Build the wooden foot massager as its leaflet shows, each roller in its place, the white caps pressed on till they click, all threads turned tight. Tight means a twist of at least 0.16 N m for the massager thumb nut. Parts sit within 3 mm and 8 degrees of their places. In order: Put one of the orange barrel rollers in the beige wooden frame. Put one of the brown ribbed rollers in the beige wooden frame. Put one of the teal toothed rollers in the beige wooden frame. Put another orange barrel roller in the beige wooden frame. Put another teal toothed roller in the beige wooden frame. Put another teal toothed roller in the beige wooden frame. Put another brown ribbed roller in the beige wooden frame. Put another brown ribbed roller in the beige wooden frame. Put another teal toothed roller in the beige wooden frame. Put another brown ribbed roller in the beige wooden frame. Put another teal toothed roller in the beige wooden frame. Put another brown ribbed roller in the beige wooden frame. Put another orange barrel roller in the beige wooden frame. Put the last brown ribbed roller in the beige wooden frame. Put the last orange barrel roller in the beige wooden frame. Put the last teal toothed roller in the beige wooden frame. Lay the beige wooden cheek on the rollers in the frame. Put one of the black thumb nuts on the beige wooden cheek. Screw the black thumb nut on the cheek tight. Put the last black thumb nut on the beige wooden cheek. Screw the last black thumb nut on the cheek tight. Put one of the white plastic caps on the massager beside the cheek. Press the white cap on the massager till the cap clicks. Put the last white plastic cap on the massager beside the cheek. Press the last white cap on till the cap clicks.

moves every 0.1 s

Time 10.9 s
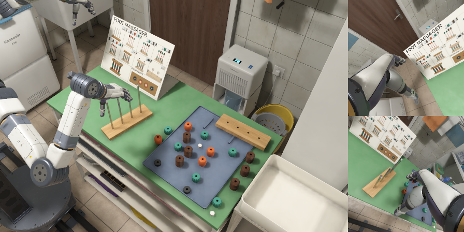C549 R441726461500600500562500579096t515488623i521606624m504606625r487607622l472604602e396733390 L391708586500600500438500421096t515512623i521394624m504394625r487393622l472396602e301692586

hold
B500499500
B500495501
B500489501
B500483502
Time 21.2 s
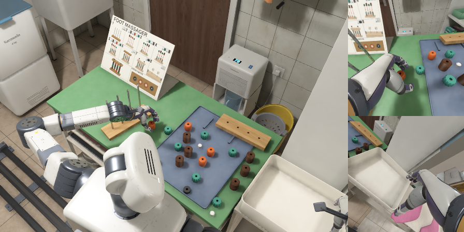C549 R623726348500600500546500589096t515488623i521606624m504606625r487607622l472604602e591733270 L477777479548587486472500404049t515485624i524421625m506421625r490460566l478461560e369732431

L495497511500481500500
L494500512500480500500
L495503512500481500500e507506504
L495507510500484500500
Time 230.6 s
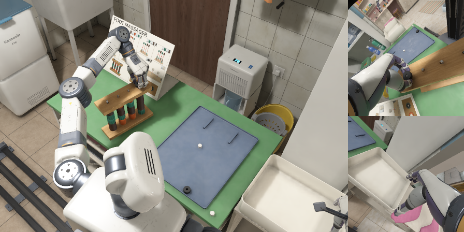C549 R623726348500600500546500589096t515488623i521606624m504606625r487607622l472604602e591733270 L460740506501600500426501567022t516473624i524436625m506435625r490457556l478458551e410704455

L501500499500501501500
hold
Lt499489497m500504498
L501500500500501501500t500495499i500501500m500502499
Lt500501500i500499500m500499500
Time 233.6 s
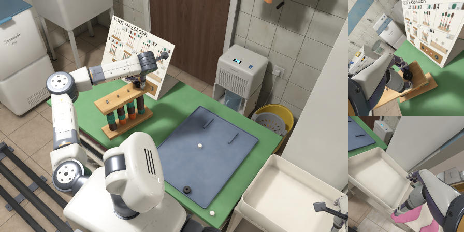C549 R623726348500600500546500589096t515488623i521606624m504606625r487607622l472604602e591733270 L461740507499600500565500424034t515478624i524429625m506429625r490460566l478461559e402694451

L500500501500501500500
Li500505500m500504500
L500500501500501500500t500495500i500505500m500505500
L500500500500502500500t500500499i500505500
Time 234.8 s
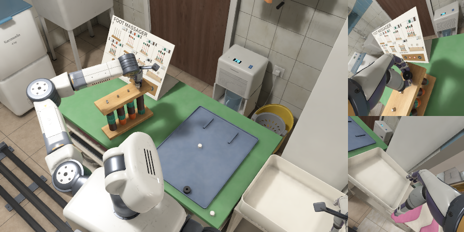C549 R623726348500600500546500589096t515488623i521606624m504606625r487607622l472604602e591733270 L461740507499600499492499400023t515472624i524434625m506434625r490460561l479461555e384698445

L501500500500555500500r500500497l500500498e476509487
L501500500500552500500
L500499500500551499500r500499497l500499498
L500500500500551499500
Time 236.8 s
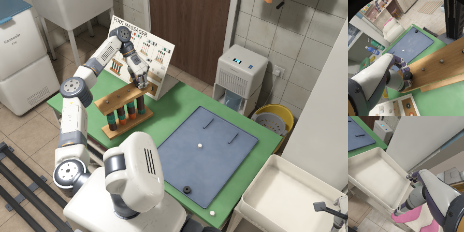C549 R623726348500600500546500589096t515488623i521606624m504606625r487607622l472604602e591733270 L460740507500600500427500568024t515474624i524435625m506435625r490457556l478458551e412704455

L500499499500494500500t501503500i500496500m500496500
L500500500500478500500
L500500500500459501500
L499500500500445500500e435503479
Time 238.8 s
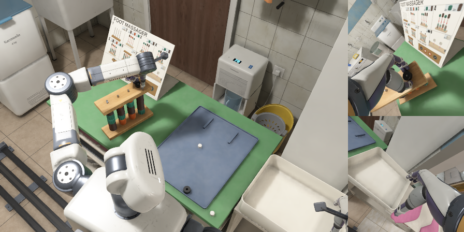C549 R623726348500600500546500589096t515488623i521606624m504606625r487607622l472604602e591733270 L461740507500600500564500423034t515478624i524429625m506429625r490460566l479461559e401695451

hold
hold
L500500500
Lt500495500i500505500m500505500
hold
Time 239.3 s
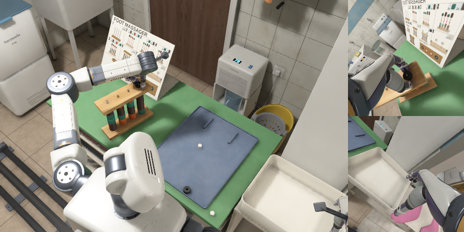C549 R623726348500600500546500589096t515488623i521606624m504606625r487607622l472604602e591733270 L461740507500600500565500424032t515477624i524430625m506430626r490460566l479461559e402695451

L499500500500501500500t500495500i500505500m500506500
Lt500496500i500505500m500501500
L500500500500502500500t500501500i500505500
L500500500500502500500t500498500i500501500m500503499
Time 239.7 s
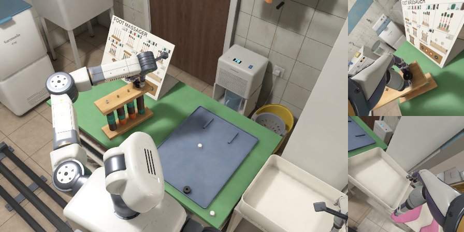C549 R623726348500600500546500589096t515488623i521606624m504606625r487607622l472604602e591733270 L461740507500600500564500423025t515473625i524435626m506433626r490460566l479461559e402695451

L500500500500504500500t501489497i499505498m500508497r500500498l500499499
L500500499500507500500t501483496i498506498m500509497r500500497l501500497
L500500499500516500500t501485496
L500500500500534500500t501485496i499507498r500500497l501500497e471501490
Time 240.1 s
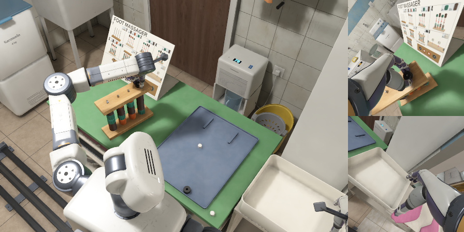C549 R623726348500600500546500589096t515488623i521606624m504606625r487607622l472604602e591733270 L461740507500600500555500416022t516471624i523435625m506434625r490460563l479461557e399695450

L500500500500551500500m500509497r500500497l500500497
L500500499500559499500t500484495i499508498
L500500499499559499500t500482494i499509497m499510496r500500497l500500498
L500500500500557499500t500480493i498510497m499511496l500499498e470512485
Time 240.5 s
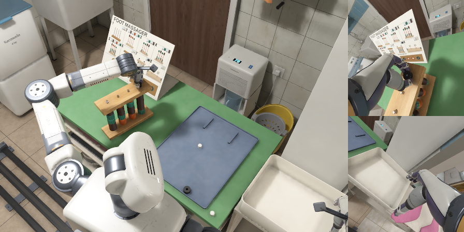C549 R623726348500600500546500589096t515488623i521606624m504606625r487607622l472604602e591733270 L461740507499600499485499401021t516471624i524435625m506434625r490460560l479461554e383699444

L500500500500555499500t500479493r500499497
L500500500500553499500m500511496l500499498
L500500500500551499500
L500500500500545499500r499499498l500499499
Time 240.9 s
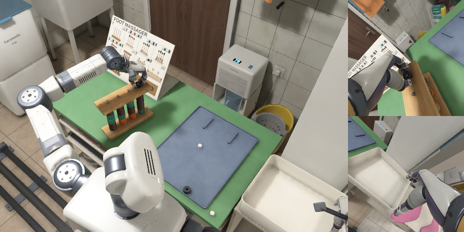C549 R623726348500600500546500589096t515488623i521606624m504606625r487607622l472604602e591733270 L461740507499600500424499435021t516471624i523436625m506435625r491459558l479460552e378703441

L500500500500535499500e509502506
L500500500500526500500
L500500500500522500500
L501500500500522500500t497479493r500499499l500499499
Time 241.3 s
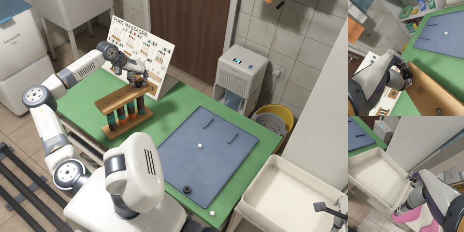C549 R623726348500600500546500589096t515488623i521606624m504606625r487607622l472604602e592733270 L460740507500600500404500471020t519471624i523436625m506436625r490458556l478459551e382704444

L500500500500522500500
L501500500500522500500t494480493
L501501500500522500500
L501501501500522500500
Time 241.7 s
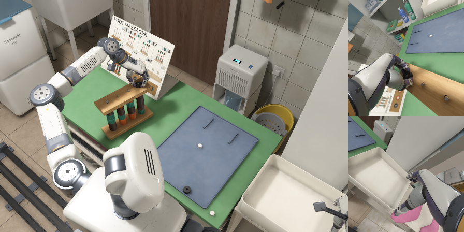C549 R623726348500600500546500589096t515488623i521606624m504606625r487607622l472604602e592733270 L460740507500600500400500499019t520471624i523436625m505437625r490457556l478458550e387705447

L501501501500522501500t491480493m501508497r500499500
L501501501500522501500
L501502501500522500500
L501502501500518500500t488480492i500509497e520498507
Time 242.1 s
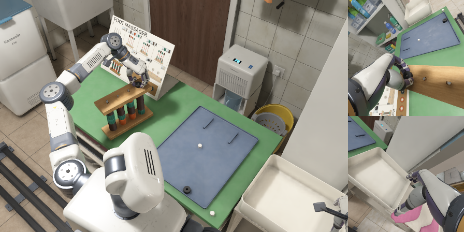C549 R623726348500600500546500589096t515488623i521606624m504606625r487607622l472604602e592733270 L461740507500600500404500528019t521470624i523436625m506437625r490457556l478458550e395706450

hold
Lt486480492
hold
hold
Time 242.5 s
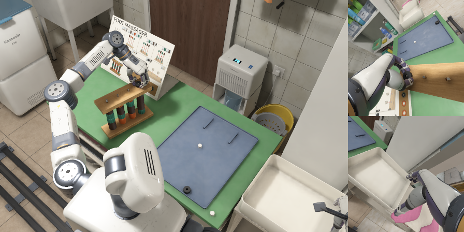C549 R623726348500600500546500589096t515488623i521606624m504606625r487607622l472604602e592733270 L461740507500600500407500536019t521471624i524437625m506437625r490457556l478458550e398705451

hold
L501501501500507501500
L501502501500512500500
L501502501500511500500
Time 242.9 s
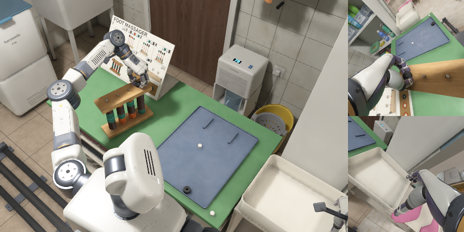C549 R623726348500600500546500589096t515488623i521606624m504606625r487607622l472604602e592733270 L461740507500600500410500543019t521470624i524437625m506437625r490457556l478458550e400705452

hold
Li499507498
hold
hold
L501501500499507501500
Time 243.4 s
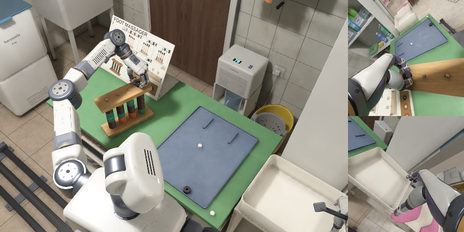C549 R623726348500600500546500589096t515488623i521606624m504606625r487607622l472604602e592733270 L461740507500600500411500545018t521470624i525437625m506436625r490457556l478458550e402705453

L501501499499512501500
L502501499500510500500
L501501500500505500500
Li499505499
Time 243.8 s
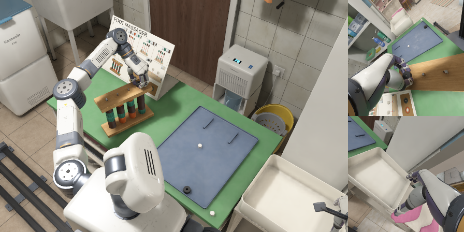C549 R623726348500600500546500589096t515488623i521606624m504606625r487607622l472604602e592733270 L461740507500600500416500554018t521470623i525438624m505436625r490457556l478458550e405705454

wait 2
Lt493491497i499503499m501505498
L501502500500500500500t500501500i500500499m500501500
L501502500500499501500t500502500i500498500m500498500
L500500500500498501500t499504500i500496500m500495500
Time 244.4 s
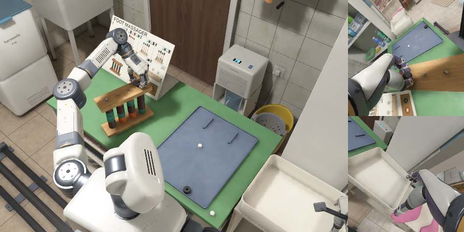C549 R623726348500600500546500589096t515488623i521606624m504606625r487607622l472604602e592733270 L461740507500600500415500553020t523471623i525437624m505436625r490457556l478458550e405705454

L499490500t496509500i500489500m500489500r500501502l500501501
L501480498t494510501i500488501m501489501r500504504l501502505
L508475486t494507501i499492501m501494501r500501505l500501504e492488496
L515479470m501499500r500501503l501502504e481491494
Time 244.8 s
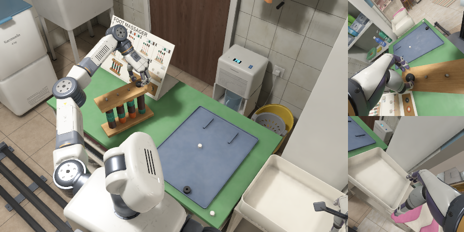C549 R623726348500600500546500589096t515488623i521606624m504606625r487607622l472604602e592733270 L462735505500600500415500552041t517481624i524426625m506425626r490460559l478460554e405702453

L521488456t498500500r500499505l500501504e472497491
L525498449l501501504
L527507447500499499500l500500504
L528513446r500500502
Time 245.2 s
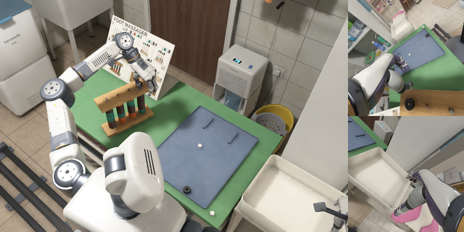C549 R623726348500600500546500589096t515488623i521606624m504606625r487607622l472604602e591733270 L472733487499600500415499552041t516481624i524425626m506425625r490459564l479461559e395702450

L527518448l500500501e486506495
L527522448r500501501
L526525449r500501501
L525527450
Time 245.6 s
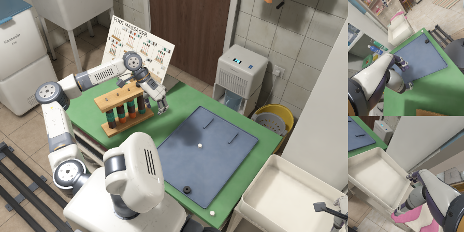C549 R623726348500600500546500589096t515488623i521606624m504606625r487607622l472604602e591733270 L482740467499600501414499551041t516481624i524425626m506425625r490459566l478461560e391705449

L525529451
L525528451e507504503
L526528450
L526527450
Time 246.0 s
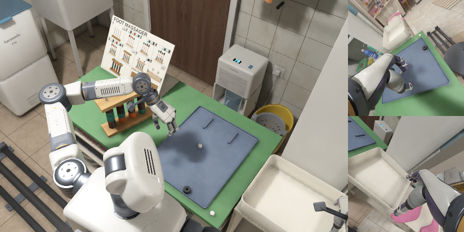C549 R623726348500600500546500589096t515488623i521606624m504606625r487607622l472604602e591733270 L492751448499600500414499551041t516481624i524425626m506425625r490460566l478461560e393707450

L525528451499499500500
L525528452
L525528451
L525527451e532504509
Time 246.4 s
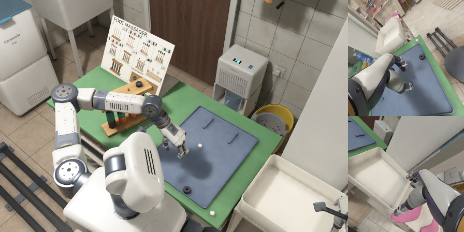C549 R623726348500600500546500589096t515488623i521606624m504606625r487607622l472604602e591733270 L503762429499600500414499550041t515481624i524425626m506425625r490460566l478461560e403711453

L525528450
L524528452
L522529457500499499500
L518530465
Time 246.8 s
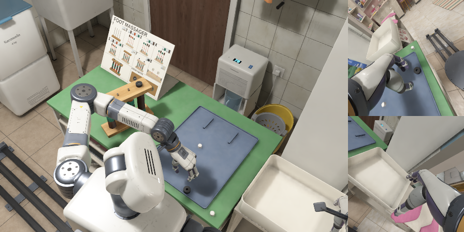C549 R623726348500600500546500589096t515488623i521606624m504606625r487607622l472604602e591733270 L512773410499600500414499550041t515481624i524425626m506425625r490460566l478461560e418714456

L511530477
L505527489
L501517497
L500507499
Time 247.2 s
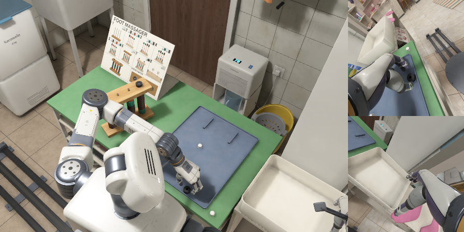C549 R623726348500600500546500589096t515488623i521606624m504606625r487607622l472604602e591733270 L515784404500600500413500550041t515481624i524425626m506425625r490460566l478461560e424720456

hold
L500500500
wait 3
L500500501
hold
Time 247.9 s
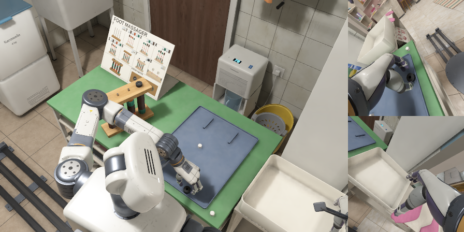C549 R623726348500600500546500589096t515488623i521606624m504606625r487607622l472604602e591733270 L515784404500600500413500550041t515481624i524425626m506425625r490460566l478461560e424721456

hold
hold
L499506501t500495500i500506500m500505500
L498511502
L498514501i500506500m500505500
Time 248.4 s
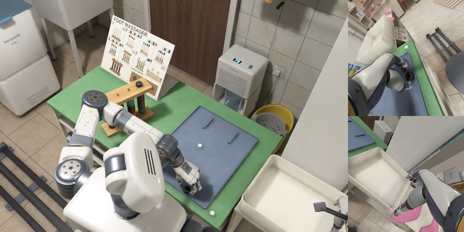C549 R623726348500600500546500589096t515488623i521606624m504606625r487607622l472604602e591733270 L515787404500600500413500550032t516477624i524430626m506430625r490460566l478461560e424722455

L499511501t499496500i500506500m500505500e502503499
L500507500t499496500i500506500m500505500
Li500506500m500505500
Lt500496500i500506500m500505500
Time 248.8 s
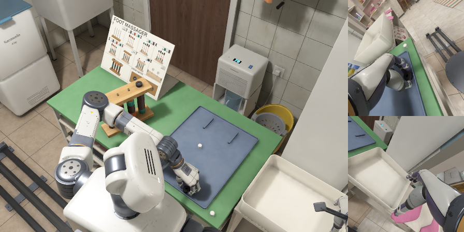C549 R623726348500600500546500589096t515488623i521606624m504606625r487607622l472604602e591733270 L515789404500600500413500550024t515475625i524436626m506435625r490460566l478461560e424723455

Lt500498499i500502499m500501499
Lt501492498i499504498m500503498r500500499l501500499
L500498500t501486497i499505498m500505498r500500497l501500497
L500489500t502485496i499506498m500506498
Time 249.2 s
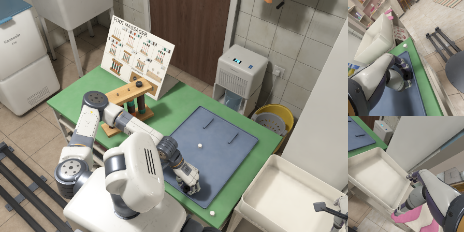C549 R623726348500600500546500589096t515488623i521606624m504606625r487607622l472604602e591733270 L515788404500600500413500550022t515473624i524437625m506435625r490460564l479461558e424723455

L499478501i499507498r500500497
L495471506500495500500i499508498m499508498r500500497l501500497
L490471512500490500500t501487497
L484475518500484500500r500500497
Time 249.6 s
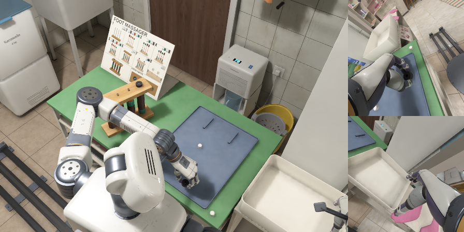C549 R623726348500600500546500589096t515488623i521606624m504606625r487607622l472604602e591733270 L512778407500600500409500542021t516473624i524438625m506436626r490460561l479461555e420717456

L480480522500481500500t500486497m500507497r500500497l500500498
L479484523500479500500
L479485524500479501500e468491494
L479485524500479501500r500499498l500499498e468490493
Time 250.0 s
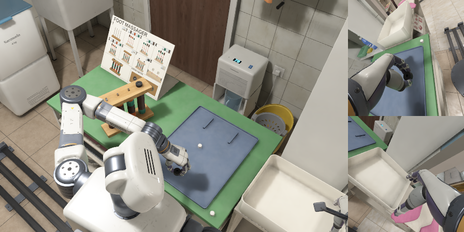C549 R623726348500600500546500589096t515488623i521606624m504606625r487607622l472604602e591733270 L504771416500600500401500515021t515473624i524438625m506436625r491460558l479461553e406714454

L479485524500479500500e469489492
L479485524500479500500e469493491
L479486524500479500500r499499499l500499499e471494490
L479485524500479501500
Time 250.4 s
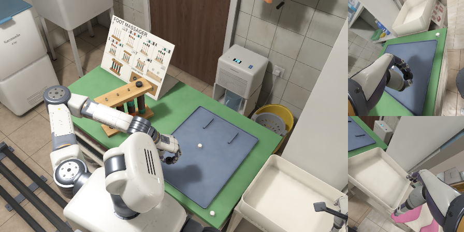C549 R623726348500600500546500589096t515488623i521606624m504606625r487607622l472604602e591733270 L496766426500600499401500486021t515473624i524438625m506436625r490459557l479459551e394711450

L478485524500479501500
L479485523501479501500t500486496r500498499l500499500
L479485523501479500500
L479485524500479500500
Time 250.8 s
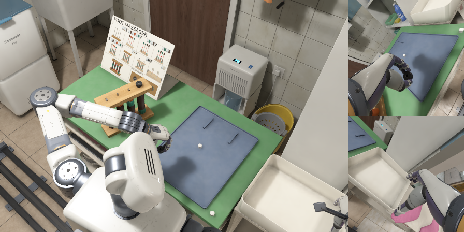C549 R623726348500600500546500589096t515488623i521606624m504606625r487607622l472604602e591733270 L487760435500600500409500459021t515473624i524438625m506435625r490457556l478458551e385709446

L479485524500479500500
L479486524500479501500
L479485524500479501500
L479485524500479500500
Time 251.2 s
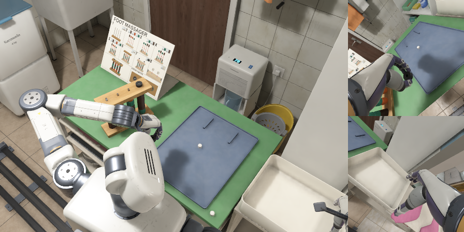C549 R623726348500600500546500589096t515488623i521606624m504606625r487607622l472604602e591733270 L479754444500600499424500435021t515473624i524438625m506435625r490457556l478458551e378707441

L479485524500479500500
L478485524501479501500
L479485524500479501500e492493494
L479485524500479500500e492492493
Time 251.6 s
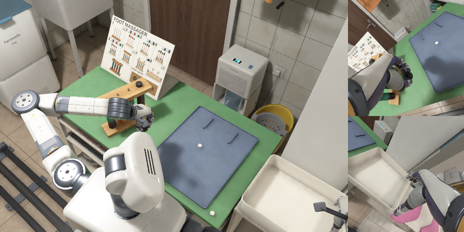C549 R623726348500600500546500589096t515488623i521606624m504606625r487607622l472604602e591733270 L470748453500600499446500416021t515473624i524438625m506435625r490457556l478458551e373705438

L479485524500479500500
L478485524501479501500
L478485524500479501500
L478486523500479501500
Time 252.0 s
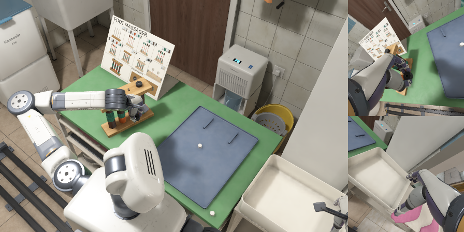C549 R623726348500600500546500589096t515488623i521606624m504606625r487607622l472604602e592733270 L461742463500600499472499404021t515473624i524438625m506435625r490457556l478458551e371703436

L477487523500478500500
L476488522501479500500
L475488521500479500500
L474489520500479501500
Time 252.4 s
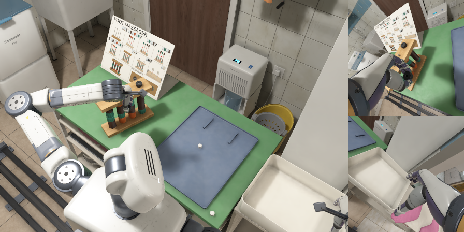C549 R623726348500600500546500589096t515488623i521606624m504606625r487607622l472604602e592733270 L452737471501600499501499400021t515473624i524438625m506435625r490457556l478458551e370703435

L473490519500479501500
L472491518501479501500
L471491517500479500500e496496496
L471491517500479500500
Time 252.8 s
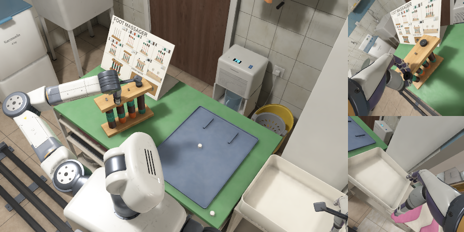C549 R623726348500600500546500589096t515488623i521606624m504606625r487607622l472604602e592733270 L441733478500600500529499404021t515473624i524438625m506435625r490457556l478458551e369702434

L471492517500479500500
L472493516500479501500
L474495515500481501500
L481502511500486501500
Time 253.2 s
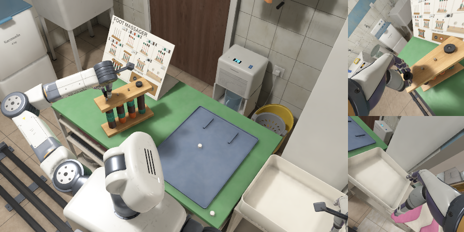C549 R623726348500600500546500589096t515488623i521606624m504606625r487607622l472604602e591733270 L430731484500600500554500416021t515473624i524438625m506435625r490457556l478458551e368702433

L488509506500492501500
L495509503
L498504501501499500500
hold
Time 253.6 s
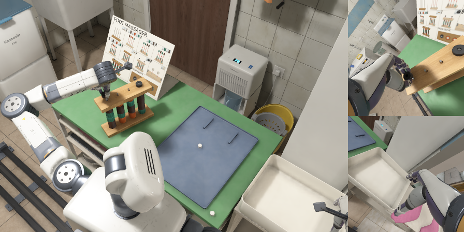C549 R623726348500600500546500589096t515488623i521606624m504606625r487607622l472604602e591733270 L428734485500600500558500418021t515473624i524438625m506435625r490457556l478458551e367703433

hold
hold
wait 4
L502504499
L503508498t501487496i498506498
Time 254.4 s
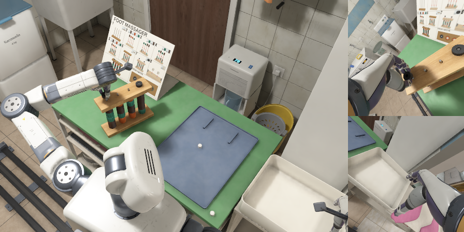C549 R623726348500600500546500589096t515488623i521606624m504606625r487607622l472604602e591733270 L428735485500600500557500418021t515473624i524438625m506435625r490457556l478458551e367703433

L502510498t501488497
L501508499
L500508500m500506497
L500507500499501500500i499505499
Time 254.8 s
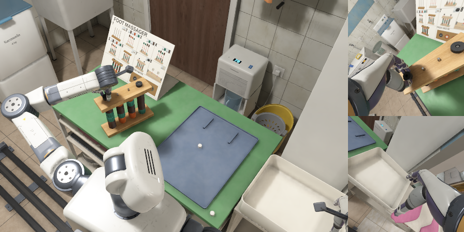C549 R623726348500600500546500589096t515488623i521606624m504606625r487607622l472604602e591733270 L428737485500600500557500418021t515473624i523438625m506436625r490457556l478458551e367704433

L500506500499504500500
L500503500500511500500
L501501500500528500500
L501501500500546500500
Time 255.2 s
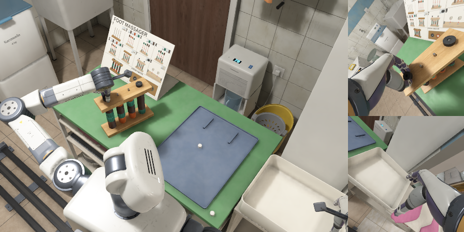C549 R623726348500600500546500589096t515488623i521606624m504606625r487607622l472604602e591733270 L429739485499600499536500407021t515472624i523437626m506435625r490457556l478458551e364705430

L501501499500557499500
L501501499500559499500
L501501499500558499500
L501501499500556499500
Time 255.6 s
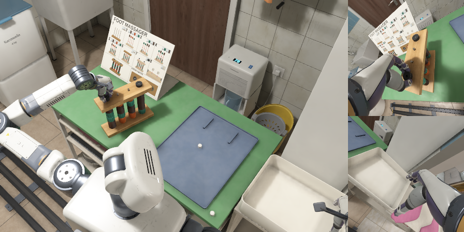C549 R623726348500600500546500589096t515488623i521606624m504606625r487607622l472604602e591733270 L429739484499600499459499409021t515472624i523438626m506435625r490457556l478458551e354709417

L501500499500554499500
L501501500500554499500
L501501500500555499500
L501501499500558500500
